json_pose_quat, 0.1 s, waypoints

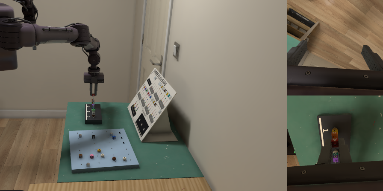R 564 -16 112, 0 0 -100, 91 -42 0, 13. L 350 374 320, 0 0 -100, 0 100 0, 110. Base. Camera -267 -1477 764, 59 72 -36, 79 -61 8
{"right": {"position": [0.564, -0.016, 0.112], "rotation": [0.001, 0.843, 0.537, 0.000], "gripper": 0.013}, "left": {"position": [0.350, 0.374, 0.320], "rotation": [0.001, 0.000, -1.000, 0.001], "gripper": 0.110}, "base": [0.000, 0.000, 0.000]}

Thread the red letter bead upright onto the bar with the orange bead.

{"right": {"position": [0.564, -0.016, 0.096], "rotation": [-0.002, 0.845, 0.534, -0.001], "gripper": 0.000}, "left": {"position": [0.351, 0.374, 0.320]}, "base": [0.000, 0.001, 0.001]}
